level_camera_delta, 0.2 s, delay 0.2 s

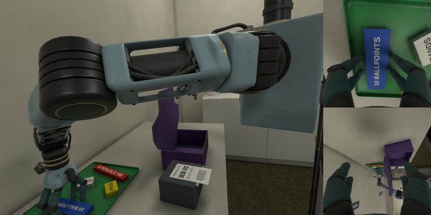R 133 145 996, -45 70 -55, 77 0 -64, 112, tips 19 -66 131, 19 66 131, -19 66 131, -19 -66 131. L -313 359 412, 0 100 -1, 30 1 95, 60, tips 19 38 131, 19 -38 131, -19 -38 131, -19 38 131. Base. Camera 382, -2 20 98, 100 9 0

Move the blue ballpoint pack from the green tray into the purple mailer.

R500500500t500500500i500500500m500500500r500500500 L500500500500500500469t500485498i500520497m500519497r500481497 B500500500
